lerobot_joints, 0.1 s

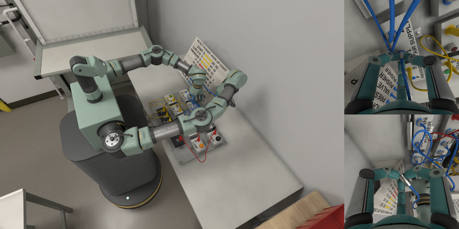R joints 96 14 -84 44 -112 110 31, 658 -99 196, 0 30 -95, -81 56 18, 12, tips 0 -13 131, 14 7 131, -11 6 131. L joints 93 9 -105 65 -110 95 -145, 589 42 59, -1 3 -100, -99 -15 0, 9, tips 0 13 145, 12 -6 144, -10 -6 144. Torso joints 326. Base. Camera 110 -621 1044, 24 52 -82, 91 -42 0
{"right_j1.pos": 96.3, "right_j2.pos": 14.4, "right_j3.pos": -84.4, "right_j4.pos": 43.9, "right_j5.pos": -111.7, "right_j6.pos": 110.1, "right_j7.pos": 31.5, "right_grip.pos": 8, "right_thumb_x.pos": 0.0, "right_thumb_y.pos": -13.5, "right_thumb_z.pos": 131.0, "right_index_x.pos": 13.5, "right_index_y.pos": 7.4, "right_index_z.pos": 130.8, "right_middle_x.pos": -11.5, "right_middle_y.pos": 5.7, "right_middle_z.pos": 131.0, "left_j1.pos": 93.4, "left_j2.pos": 8.6, "left_j3.pos": -105.4, "left_j4.pos": 65.4, "left_j5.pos": -110.0, "left_j6.pos": 95.1, "left_j7.pos": -144.6, "left_grip.pos": 7, "left_thumb_x.pos": 0.0, "left_thumb_y.pos": 13.2, "left_thumb_z.pos": 144.5, "left_index_x.pos": 11.5, "left_index_y.pos": -5.8, "left_index_z.pos": 144.1, "left_middle_x.pos": -10.3, "left_middle_y.pos": -5.9, "left_middle_z.pos": 144.3, "t1.pos": 325.8, "forward.pos": 0.0, "left.pos": 0.0, "turn_left.pos": 0.0}

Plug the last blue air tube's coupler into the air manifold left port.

{"right_j1.pos": 96.4, "right_j2.pos": 14.5, "right_j3.pos": -84.3, "right_j4.pos": 44.3, "right_j5.pos": -111.7, "right_j6.pos": 110.1, "right_j7.pos": 31.7, "right_grip.pos": 0, "right_thumb_x.pos": 0.0, "right_thumb_y.pos": -11.5, "right_thumb_z.pos": 129.7, "right_index_x.pos": 2.5, "right_index_y.pos": 1.4, "right_index_z.pos": 122.8, "right_middle_x.pos": -3.7, "right_middle_y.pos": 7.8, "right_middle_z.pos": 127.4, "left_j1.pos": 93.4, "left_j2.pos": 8.7, "left_j3.pos": -105.4, "left_j4.pos": 65.6, "left_j5.pos": -110.0, "left_j6.pos": 95.1, "left_j7.pos": -144.3, "left_grip.pos": 22, "left_thumb_x.pos": 0.0, "left_thumb_y.pos": 24.5, "left_thumb_z.pos": 146.7, "left_index_x.pos": 21.1, "left_index_y.pos": -12.5, "left_index_z.pos": 146.7, "left_middle_x.pos": -21.4, "left_middle_y.pos": -12.1, "left_middle_z.pos": 146.9, "t1.pos": 325.8, "forward.pos": 0.1, "left.pos": 0.1, "turn_left.pos": 0.0}
